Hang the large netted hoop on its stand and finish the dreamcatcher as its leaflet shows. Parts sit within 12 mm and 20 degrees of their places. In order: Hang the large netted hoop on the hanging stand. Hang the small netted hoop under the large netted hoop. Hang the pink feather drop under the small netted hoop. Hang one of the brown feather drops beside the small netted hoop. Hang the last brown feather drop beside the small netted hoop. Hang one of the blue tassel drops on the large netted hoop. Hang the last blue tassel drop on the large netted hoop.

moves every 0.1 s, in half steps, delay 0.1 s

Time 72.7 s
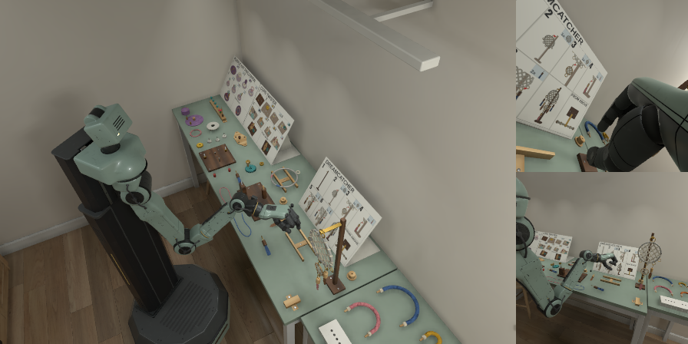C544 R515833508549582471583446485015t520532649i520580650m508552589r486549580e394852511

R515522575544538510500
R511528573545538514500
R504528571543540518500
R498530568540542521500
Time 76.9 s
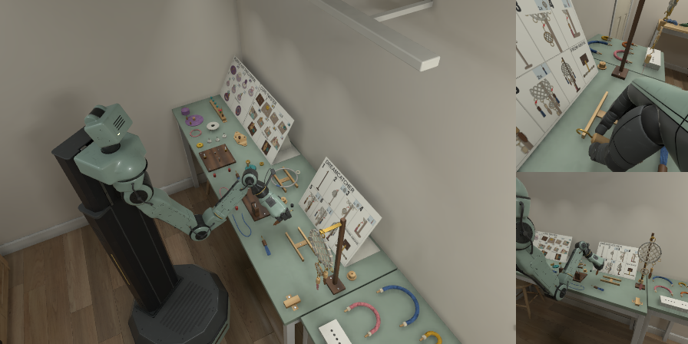C544 R509846534539588525548504412004t519538648i522571650m509553580r486550572e406846522

R496458389530510459500
R491462388524510461500
R488466388520512463500
R487470389521512465500
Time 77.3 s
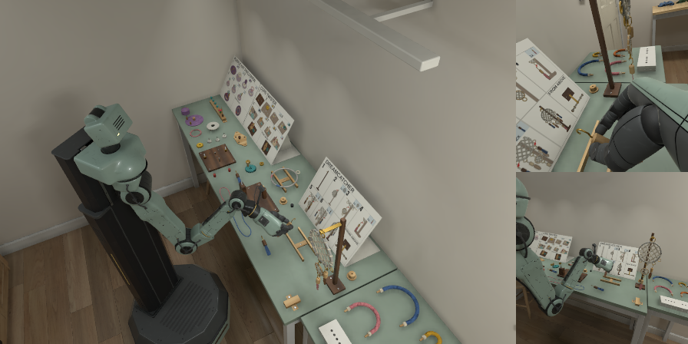C544 R509835507567563539543510410005t519538648i522571650m509553580r486550572e388854506

R488472388520510466500
R493474387520508463500
R496476389524508461500
R500476391528508460500
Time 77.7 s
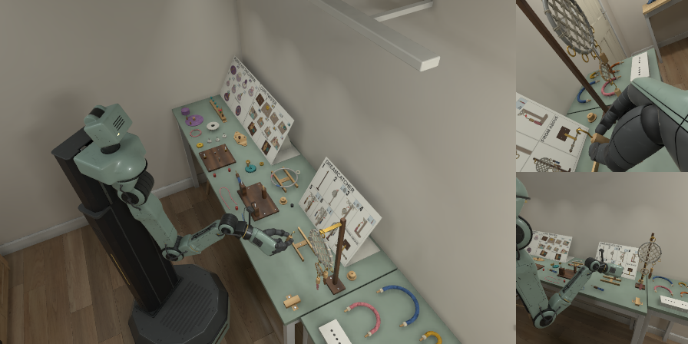C544 R508828486582539543541513410005t519538648i522571650m509553580r486550572e379856502

R507474394531508458500
R512474393533510457500
R523478402531514458500
R534482421529514465500
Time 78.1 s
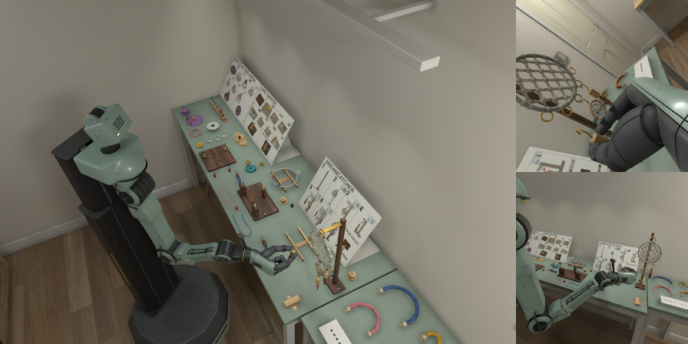C544 R511820460591497541541522411005t519538648i522571650m509553580r486550572e376856498

R540488459518510477500
R537496493507506490500
R525500507t502505499
R509500506
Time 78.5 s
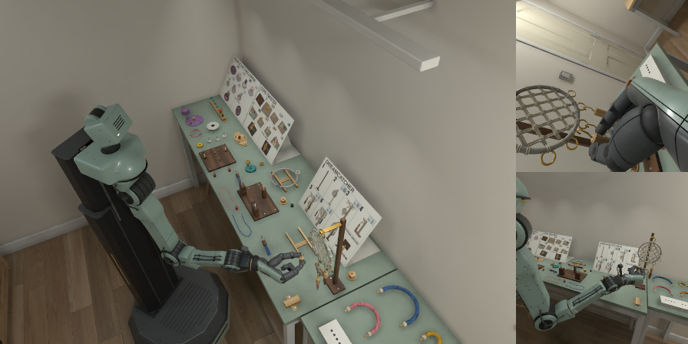C544 R518817455592483536539525412005t519538648i522571650m509553580r486550572e381855496

hold
hold
hold
hold
hold
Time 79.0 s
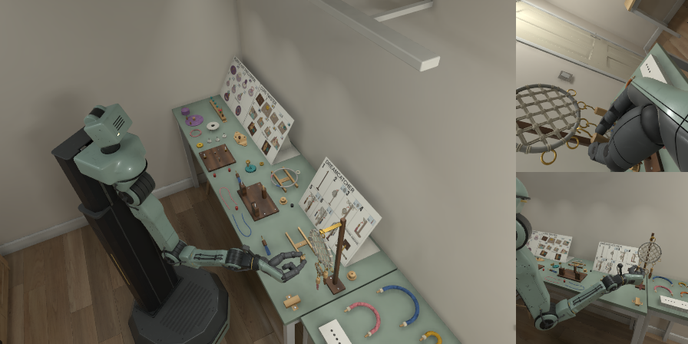C544 R518817455592484536539525412005t520538648i522571650m509553580r486550572e381855496

hold
R503502500
hold
R500500500
hold
R506498505503500500500
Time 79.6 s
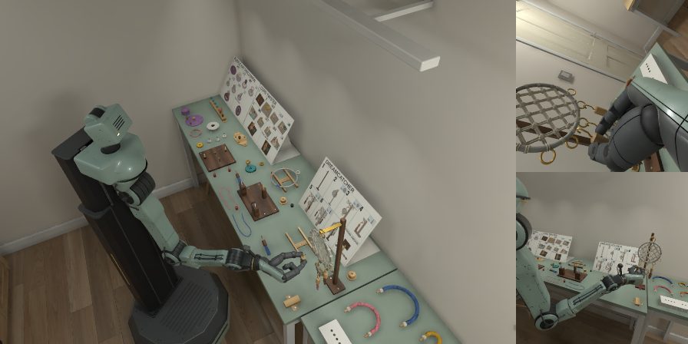C544 R518818455592484536539525412005t520538648i522571650m509553580r486550572e381855496

R523498515506500501500
R534500520
R533500518
R527500513
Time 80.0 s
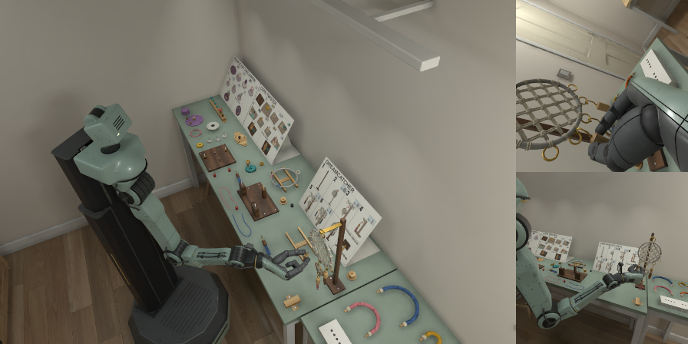C544 R524818458592483536539528412005t520538648i522571650m509553580r486550572e385854495

R520500510
R515502507
R508508501497500500500
R502510499495500496500
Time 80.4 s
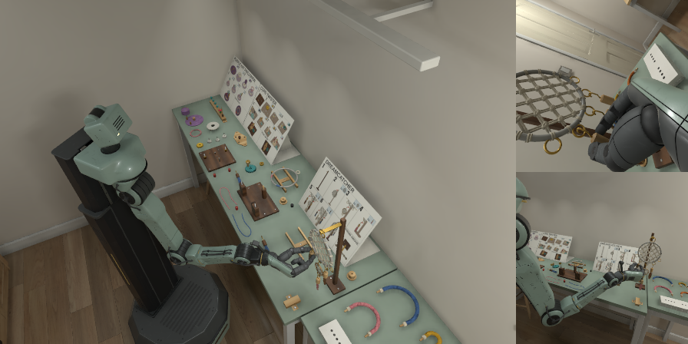C544 R528818460592483536539527412005t520538648i522571650m509553580r486550572e388854495

R499510498495500496500
R499508498494500499500t500505499
R500504497497500500500
hold
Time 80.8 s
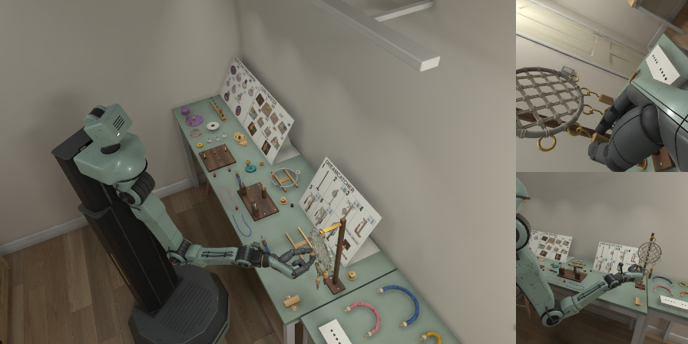C544 R528820460592483536540523411005t520538648i522571650m509553580r486550572e387854495

R500500500
hold
Rt500502499i500497499
R500502500t500501500i500499500
R500504500t500499500i500501500
hold
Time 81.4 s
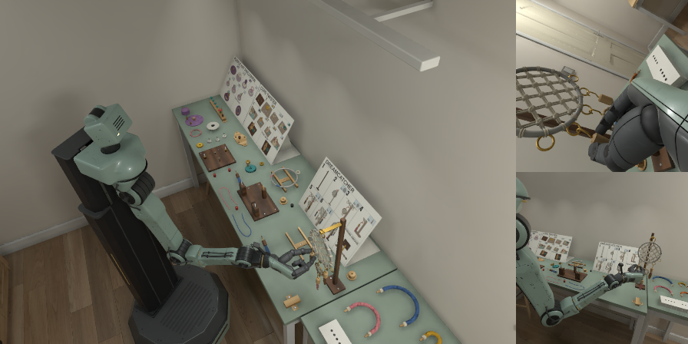C544 R528820460592483536540523411006t520538648i521572650m509553580r486550572e387854495

R500500497t500499500i500501500
Rt500499500i500501500
R499500498t500496500i499505500
R493500497t500495500i499507500m500499503r500499504
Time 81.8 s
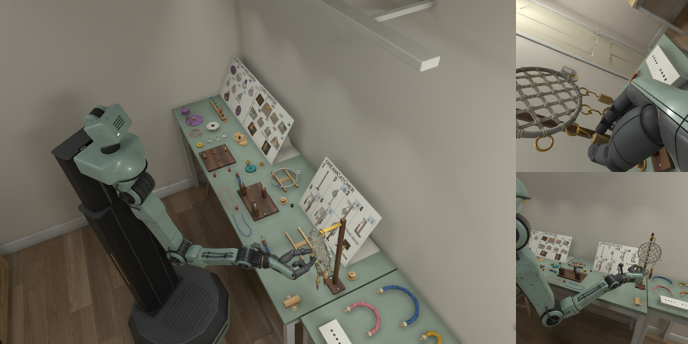C544 R528820460592483536540523411008t520536648i521573650m509553580r486550572e387854495

R483500493t500497500m500498505r500499506
R472500488m500498505r500499506
R467498485m500499504
R469498485r500500502
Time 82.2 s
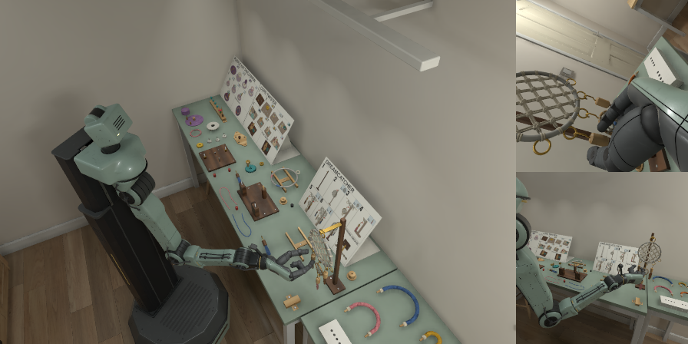C544 R523820458592483536540523411014t519532648i520580650m509551585r486548578e383855496

R479498488m499501502
hold
R497500500m500501502
Rm500501502
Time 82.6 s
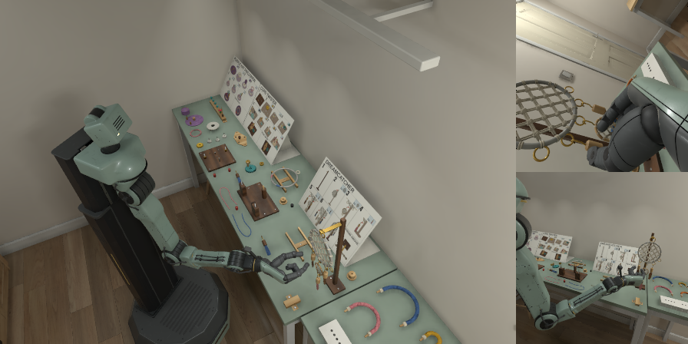C544 R520820456592483536540523411014t519532648i521580650m508551588r486548579e381855496

hold
hold
R484500499494500502500
R470502499485500506500
R461504514469498512500
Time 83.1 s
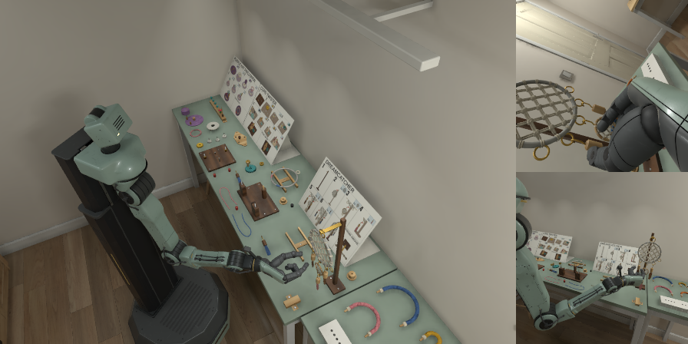C544 R517821456592485537539521410015t519532648i521580650m508552589r486548579e378856497

R459504529454496518500
R465508540446496521500
R470510547445496523500
R471512548446496524500
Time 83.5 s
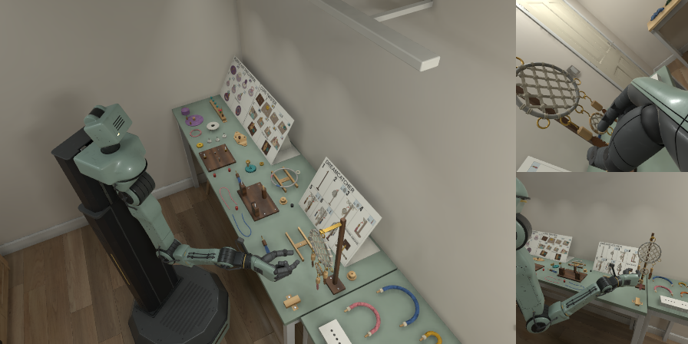C544 R509823462591512539540494409015t519532648i521580650m508552589r486549579e371857500

R472514550446496524500
R475514550445494523500
R475516550443492524500
R474516553445490523500
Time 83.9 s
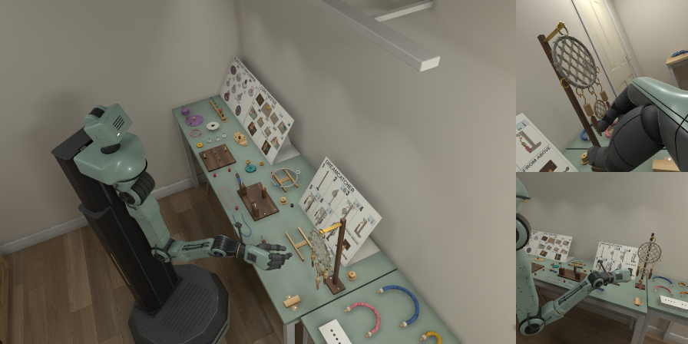C544 R502828473585544530546465419015t519532648i521580650m508552589r486549579e366857503

R473516559446490524500
R474516560446490524500
R476516562448488523500
R477518564448484523500
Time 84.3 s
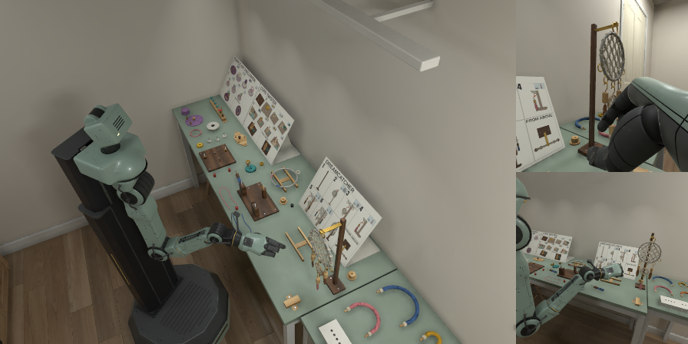C544 R496833485573567511560444442015t519532648i521580650m508552589r486549579e361857504

R478518562446484524500
R480518561446484524500
R480518561449484525500
R482518557451482528500
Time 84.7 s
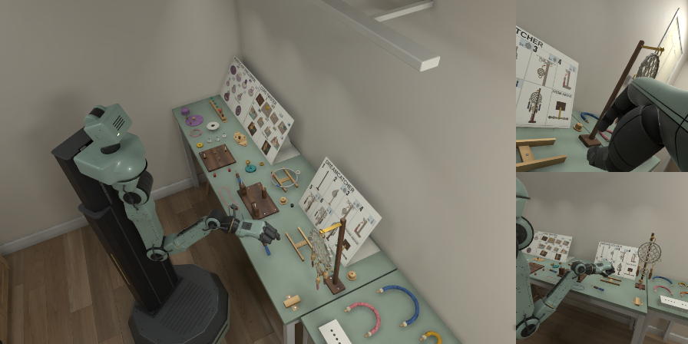C544 R491837498560579487575439475015t519532648i521580650m508552589r486549579e360857503

R483518552452482532500
R483520549453482534500
R484522546454482536500
R483522544458482538500
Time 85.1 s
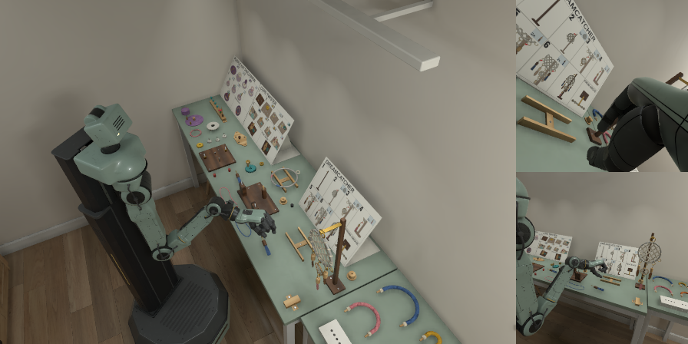C544 R486841508544582463589455506015t519532648i521580650m508552589r486549579e367857505

R480524544460482541500
R480532541465482540500
R482540537470484537500
R486542525482490526500
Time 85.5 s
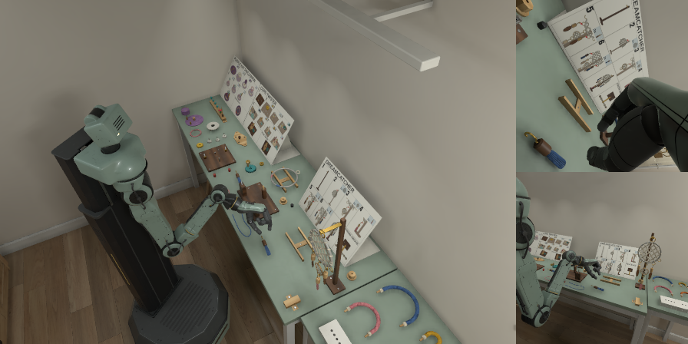C544 R481846515529579445595483526014t519532648i521580650m508552589r486549579e374857508

R492536513492494513500
R497522502
hold
hold
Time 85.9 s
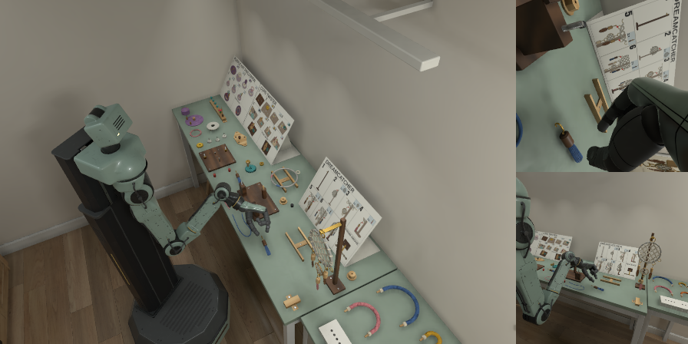C544 R479854518522576439595498532014t519532648i521580650m508552589r486549579e375856509

hold
R505532494
R508562487501502502500
R505562486
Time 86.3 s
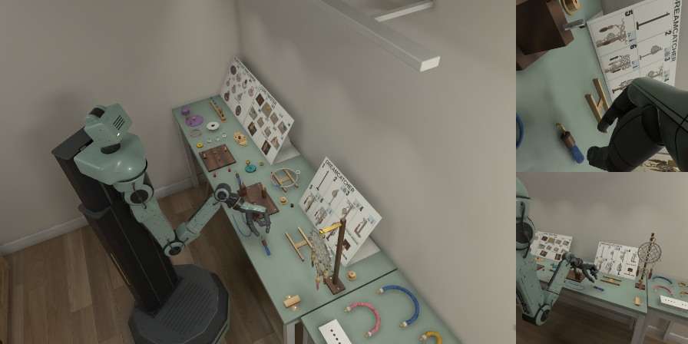C544 R480859518522576439595498532014t519532648i521580650m508552589r486549579e372857508

R503548490
R501536494
R500528497
R499516498
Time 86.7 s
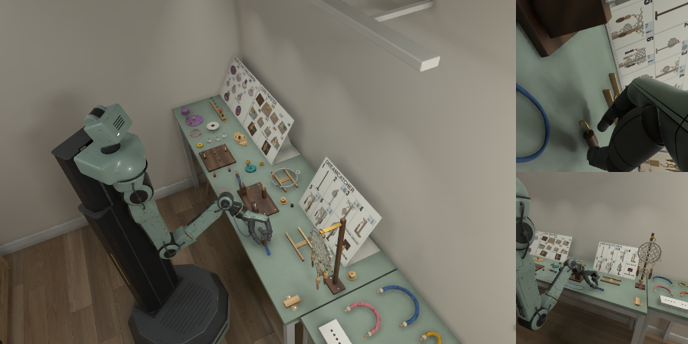C544 R480868516521577439595499531014t519532648i521580650m508552589r486549579e369857506

hold
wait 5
R500498500
hold
hold
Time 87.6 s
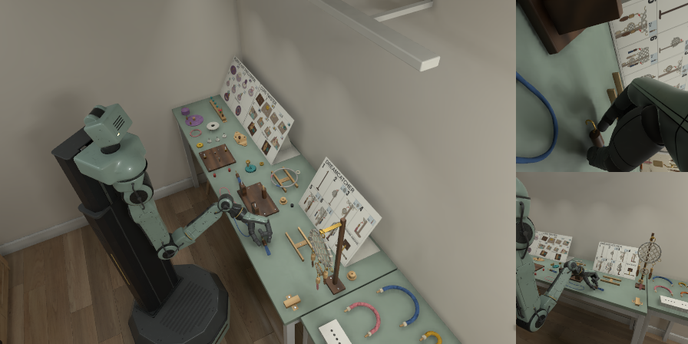C544 R480870516521577439595498531014t519532648i521580650m508552589r486549579e368857506

hold
Rt500503500i500496500
R502502499t500504500i500495500
Rt500504500i500495500
Rt500504500i501494500
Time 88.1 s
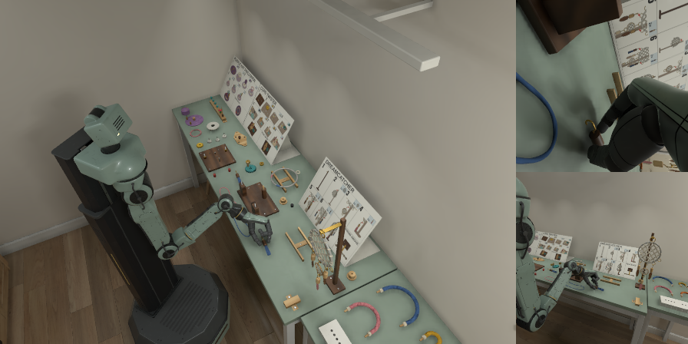C544 R480870516521577439595498531010t520535648i521576650m508552589r486549579e368857506

Rt500503500i501494500
Rt500503500i501494500
Rt500501500i500498499
Rt500504499i500495498m500500498r500500498
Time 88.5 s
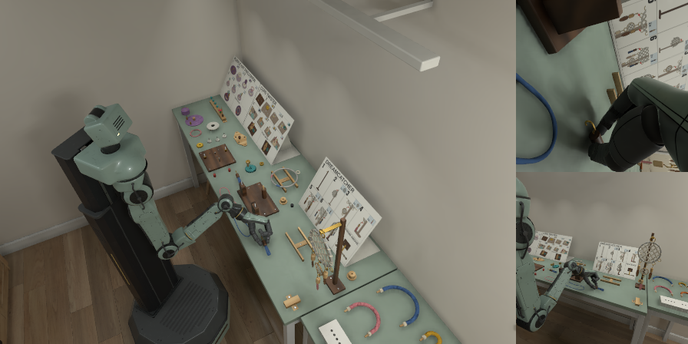C544 R480870516521577439595498531005t520538649i521571651m508552589r486549579e368857506

Rm500500496r500500496
Rt500505499
Ri501496499m500500496r500501497
Rm500500497r500501498
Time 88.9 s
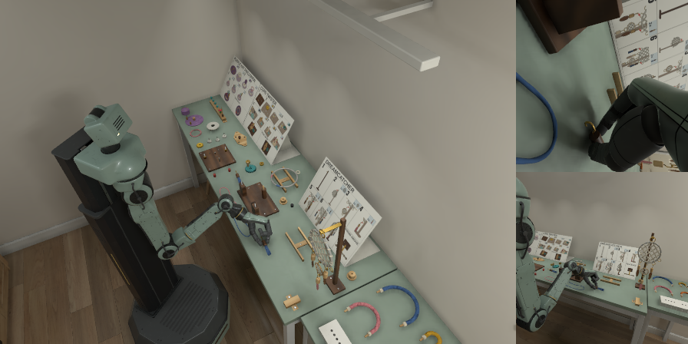C544 R480870516521577439595498531004t519538649i521571650m508552585r486549575e368857506

Rm500500497
R500496500
R500488500
R500476500
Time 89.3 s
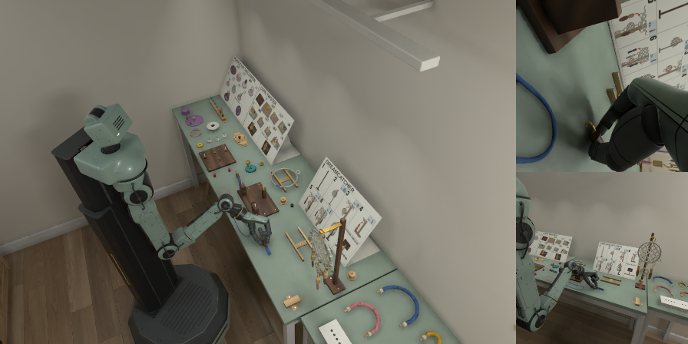C544 R480869515521577439595498531004t519538649i522571650m508552582r486550574e368857506

R500464500
R504450492503502498500
R513432481507506490500
R524428458513514481500
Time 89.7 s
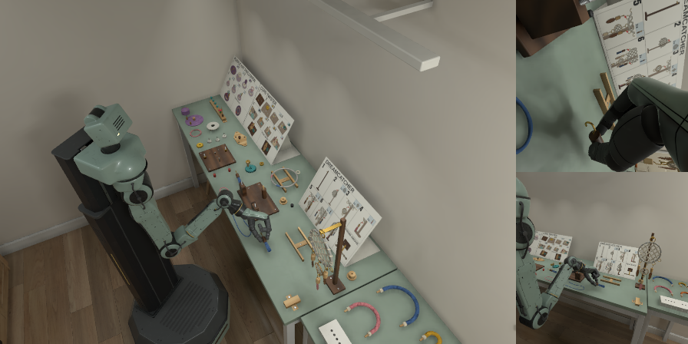C544 R482857514523578441595494529004t519538649i522571650m508552582r486550574e373857507

R534434431521522470500
R540442415526526461500
R538450409530526459500
R534456404530526459500
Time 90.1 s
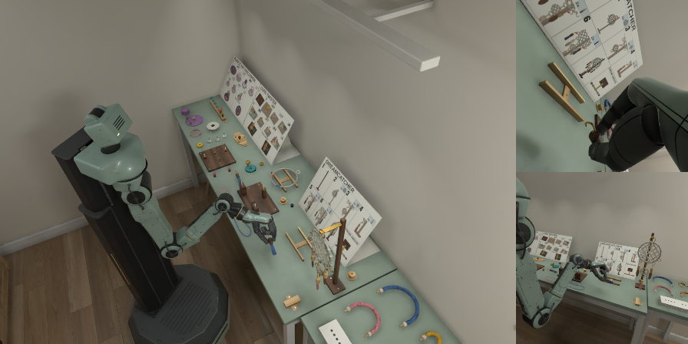C544 R490845497534581452594466508004t519538649i522571650m508552582r486550574e374857506

R531456403530526459500t501505499i500495499r500500499
R530456402531526461500t502505499m500500499
R532454401535524463500r500500498
R536454400538524468500m500501498
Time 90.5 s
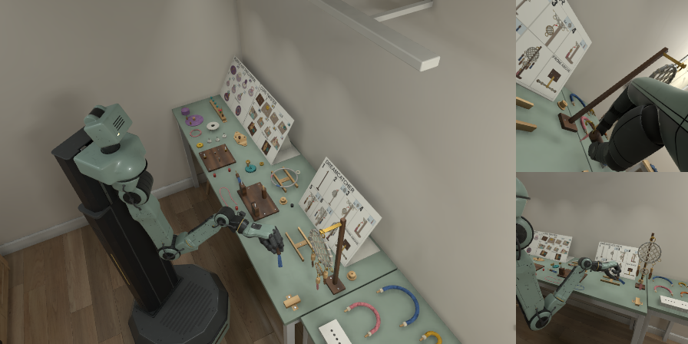C544 R497836478547580463581444483004t520539649i521571651m508552582r486550573e374857504

R541454399541522471500
R545458398543520474500
R548460399544518476500
R549460401548516478500
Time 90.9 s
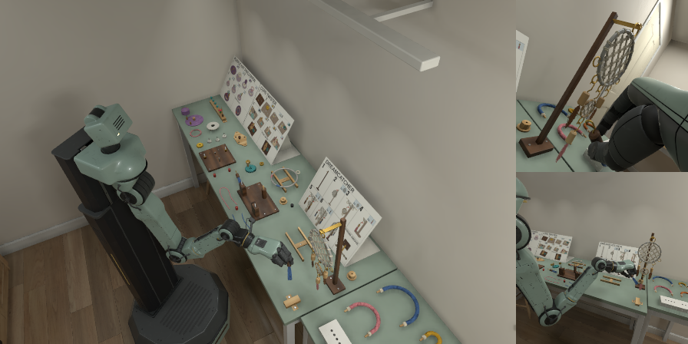C544 R507826457559578480564440452005t521538649i521571651m508553580r486550572e385855498

R549462401549516479500
R551460399549516479500
R553460403549514479500
R558462416545512480500
